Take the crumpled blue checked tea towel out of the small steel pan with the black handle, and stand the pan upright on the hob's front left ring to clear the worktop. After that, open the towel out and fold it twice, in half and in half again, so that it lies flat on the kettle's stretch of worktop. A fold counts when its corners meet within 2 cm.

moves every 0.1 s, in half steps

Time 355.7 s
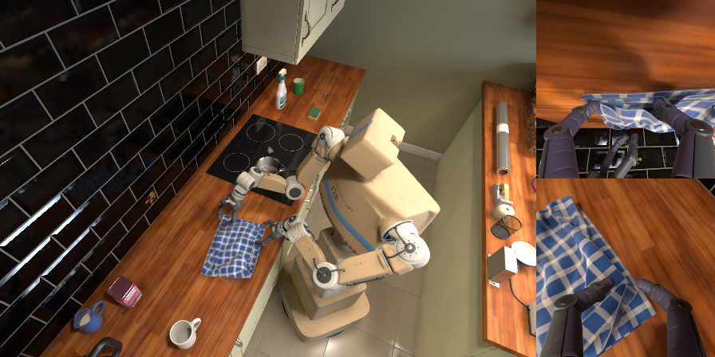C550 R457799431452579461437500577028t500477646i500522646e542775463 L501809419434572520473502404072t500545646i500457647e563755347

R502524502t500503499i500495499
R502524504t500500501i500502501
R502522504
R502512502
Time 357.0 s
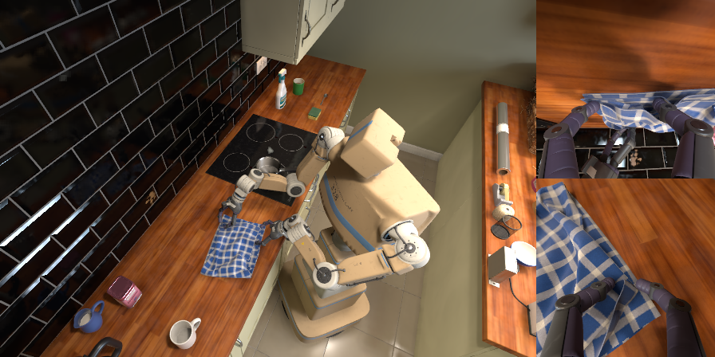C550 R457805432452579461437500577026t500478646i500521647e543777469 L501809419434572520473502404072t500545646i500457647e563755347

Rt500505500
Rt500505500i500495500
Rt500505500i500495500
Rt500505500i500495500
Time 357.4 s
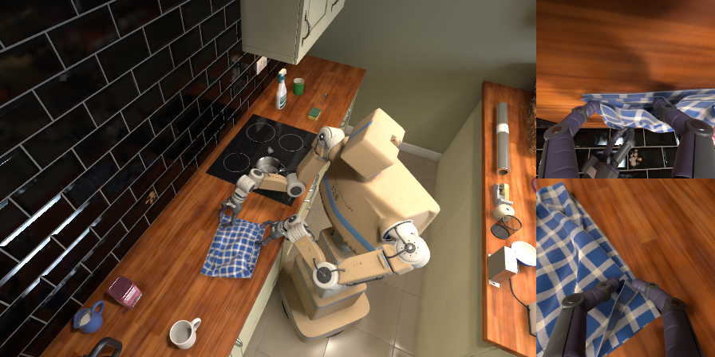C550 R457805431452579461437500577013t500485646i500515647e543777469 L501809419434572520473502404072t500545646i500457647e563755347

Rt500505500i500495500
Rt500505500i500495500
Rt500505500i500495500
Rt500505500i500495500
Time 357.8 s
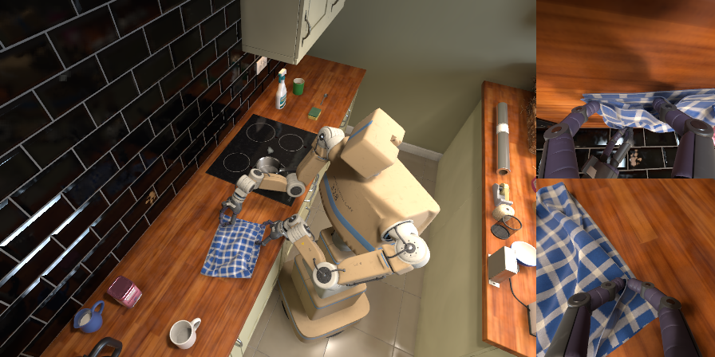C550 R457805431452579461437500577002t500491646i500510647e543777469 L501809419434572520473502404072t500545646i500457647e563755347

Rt500505500i500495500
Rt500506500i500494500
Rt500507499i500493499
Rt500503498i500496498
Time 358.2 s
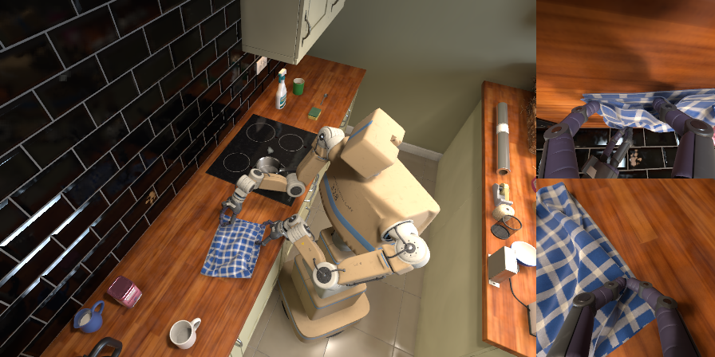C550 R457805432452579461437500577000t500493647i500508648e543777469 L501809419434572520473502404072t500545646i500457647e563755347

Rt500508496i500490495
Rt500511495i500485493
Rt500514494i500482492
hold
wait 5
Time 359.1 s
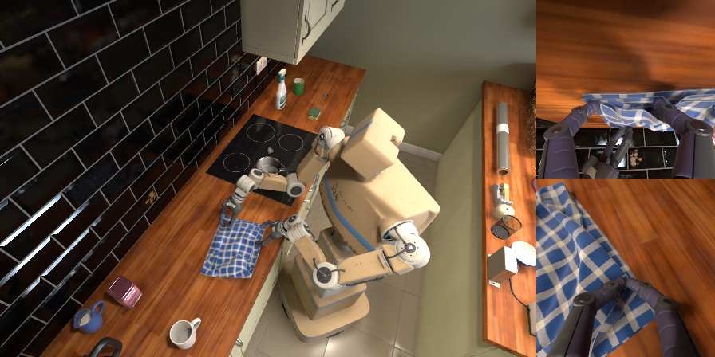C550 R457805432452579461437500577000t500494648i500509648e543777469 L501809419434572520473502404072t500545646i500457647e563755347

hold
hold
hold
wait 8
R505490507
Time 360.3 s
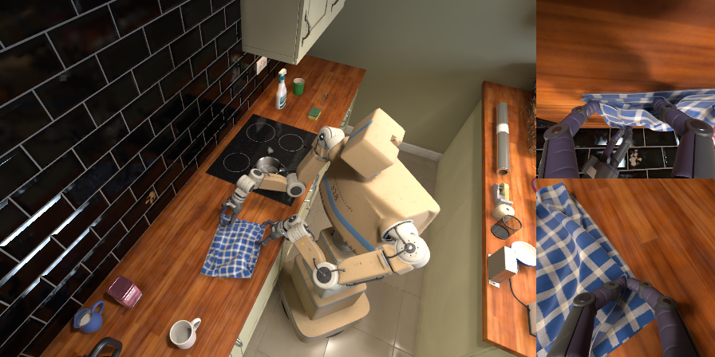C550 R457805432452579461437500577000t500494647i500508648e543777469 L501809419434572520473502404072t500545646i500457647e563755347

R506484515
R504482520
R504484520
R507488523
